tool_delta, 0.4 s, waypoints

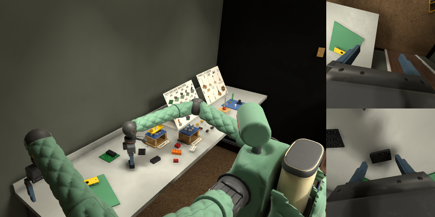R -178 959 1315, 0 100 0, 21 0 -98, 80. L -410 692 754, 0 100 0, -64 0 -77, 110. Base. Camera 1009, 1 43 90, 100 -2 0

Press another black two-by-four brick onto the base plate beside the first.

R501501505500500500500 L500500500500500500500 B500501500
